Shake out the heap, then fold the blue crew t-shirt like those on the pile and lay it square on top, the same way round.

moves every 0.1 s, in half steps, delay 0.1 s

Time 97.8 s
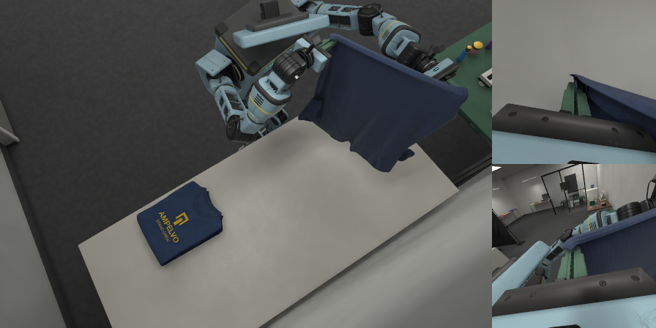C569 R558726445571526565567500426003e479777392 L648726388548482414416518449003e607768503

B500499499
B499496496
B499492493
B498487489
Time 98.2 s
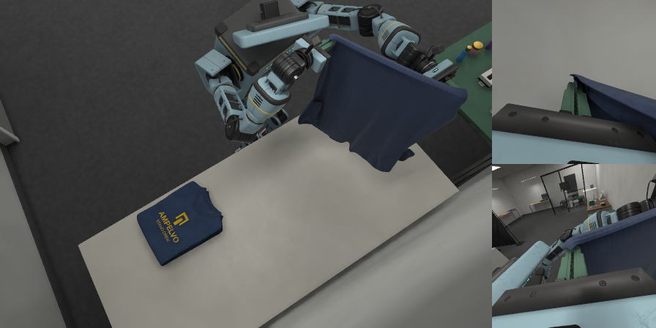C569 R557726444572526564566500425003e477777391 L646726385547482414415517450003e605768501

B498483485
B497479481
B496476478
B496473476
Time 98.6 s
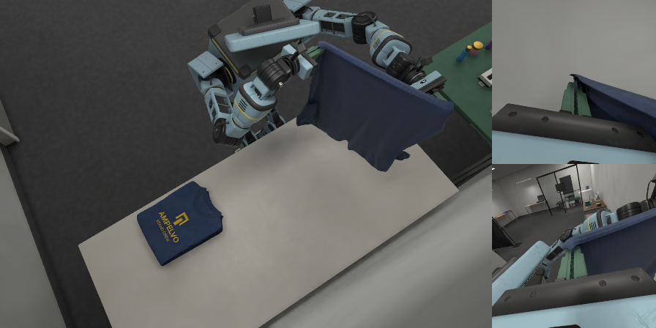C569 R545726435576526560562500422003e462777388 L631726372542482411413518455003e597768490

B495470474
B495468472
B494466469
B494465468
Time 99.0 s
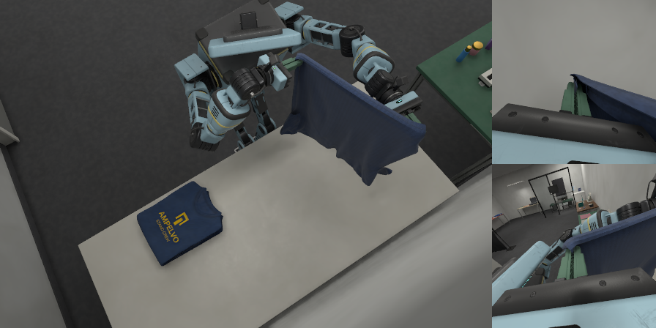C569 R525726424580526553555500417003e439777383 L606726353535482408409518463003e582768474

B494464467
B494463466
B494463467
B494463467
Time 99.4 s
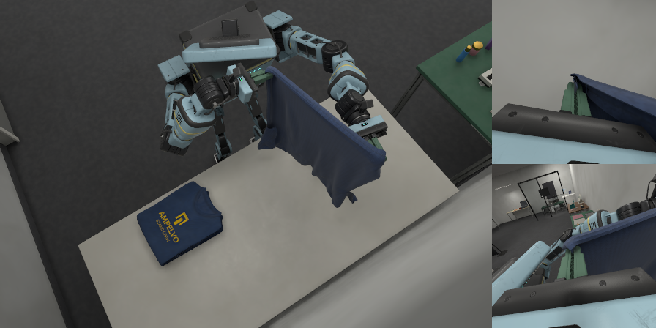C569 R502726413585526545546500411003e412777381 L574726334525482405406518472003e563768457

B494463467
B494465469
B495467471
B495469472
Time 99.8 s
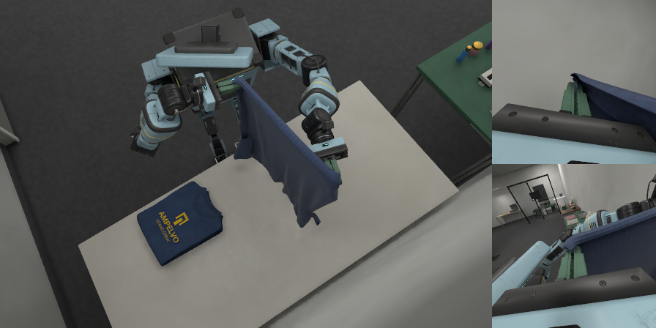C569 R478726404589526536538500407003e386777382 L542725319516482403403518481003e544768442

B495471474
B496475477
B497478480
B497481483
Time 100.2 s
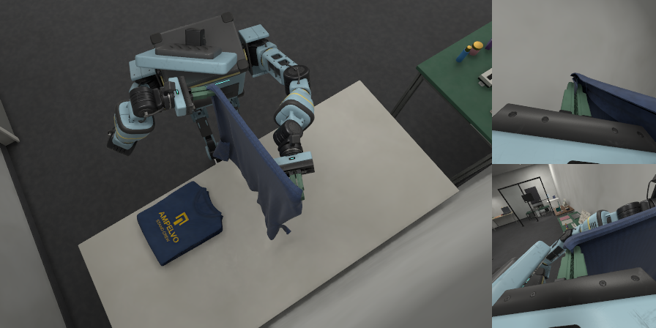C569 R460726400592526530531500405003e366777384 L518725310509482402402518488003e528768433

B498485486
B499489490
B499493494
hold
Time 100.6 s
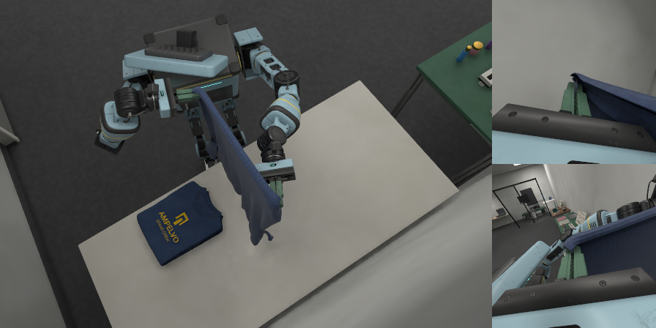C569 R452726398593526527528500404003e358777385 L507725307506482402402518491003e521768429

hold
hold
hold
hold
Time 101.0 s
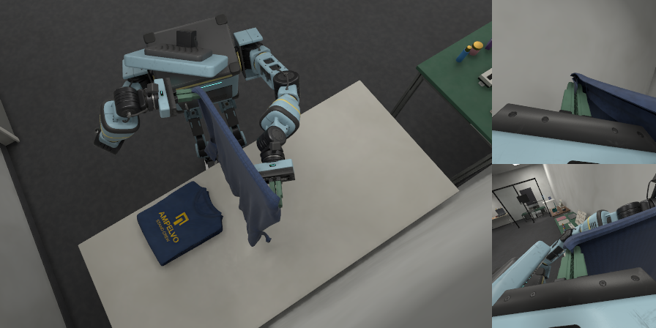C569 R452726398593526527528500404003e358777385 L508726307506482402402517491003e521768429

hold
hold
hold
hold
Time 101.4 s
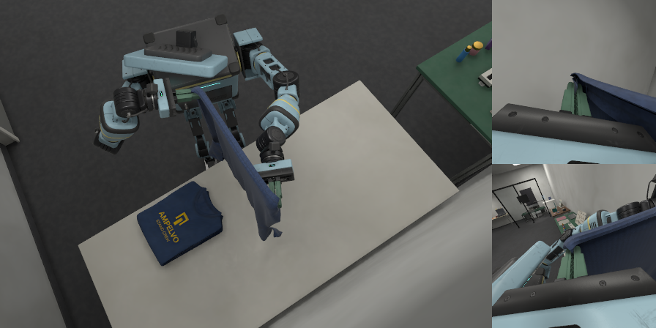C569 R452726398593526527528500404003e358777385 L507726307505482402402518491003e521768429

R500500500
hold
hold
hold
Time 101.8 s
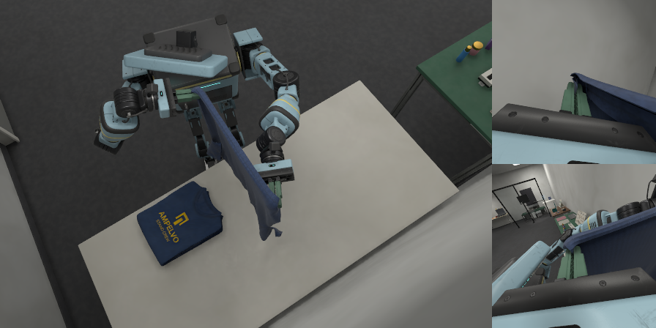C569 R452726398593526527528500404003e358777385 L507726307505482402402518491003e521768429

L500500500
hold
hold
hold
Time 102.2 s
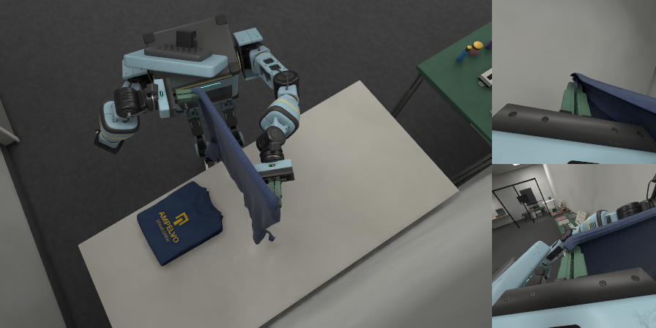C569 R452726398593526527528500404003e358777385 L507726307505482402402518491003e521768429

hold
hold
hold
hold
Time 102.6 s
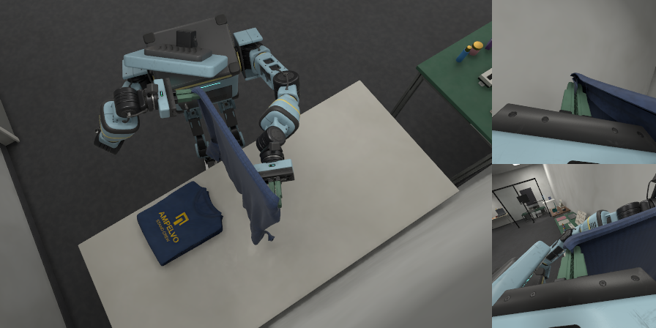C569 R452726398593526527528500404003e358777385 L507726307505482402402518491003e521768429

hold
hold
hold
hold
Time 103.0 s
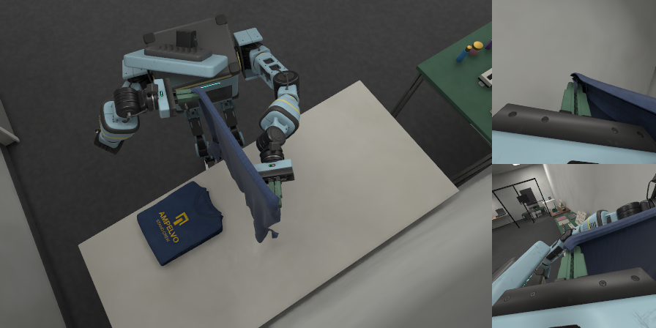C569 R452726398593526527528500404003e358777385 L507726307505482402402518491003e521768429

hold
hold
hold
hold
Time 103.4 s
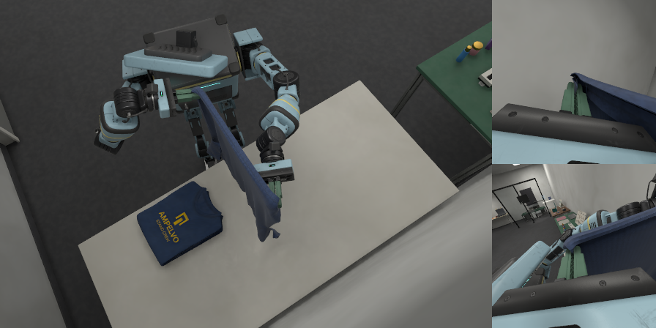C569 R452726398593526527528500404003e358777385 L507726307505482402402518491003e521768429

hold
hold
hold
hold
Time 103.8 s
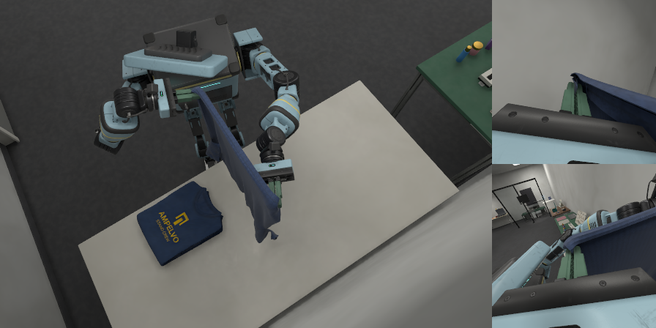C569 R452726398593526527528500404003e358777385 L507726307505482402402518491003e521768429

hold
hold
hold
hold
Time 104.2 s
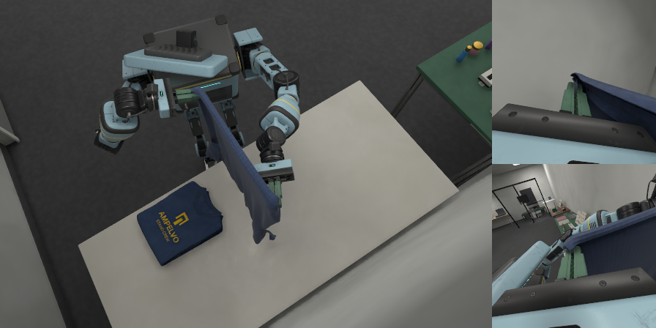C569 R452726398593526527528500404003e358777385 L507726307505482402402518491003e521768429

hold
hold
hold
hold
hold
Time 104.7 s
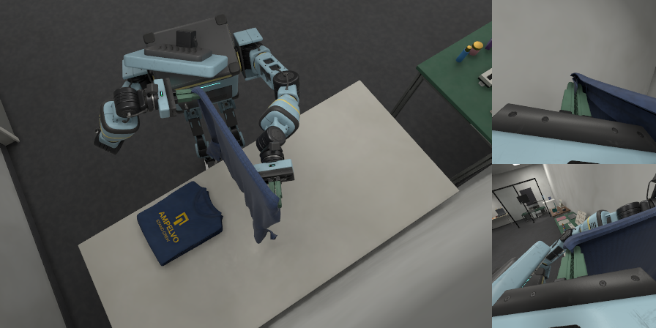C569 R452726398593526527528500404003e358777385 L507726307505482402402518491003e521768429

hold
hold
hold
hold
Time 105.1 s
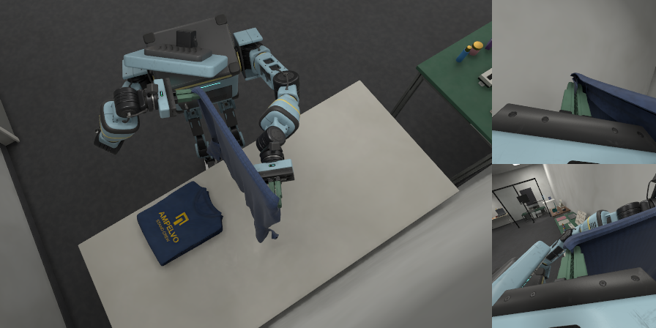C569 R452726398593526527528500404003e358777385 L507726307505482402402518491003e521768429

hold
hold
hold
hold
hold
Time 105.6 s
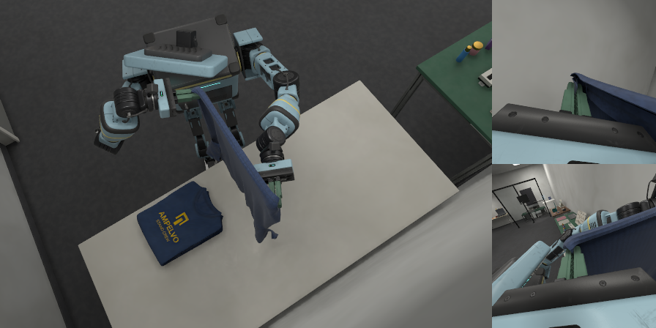C569 R452726398593526527528500404003e358777385 L507726307505482402402518491003e521768429

hold
hold
hold
hold
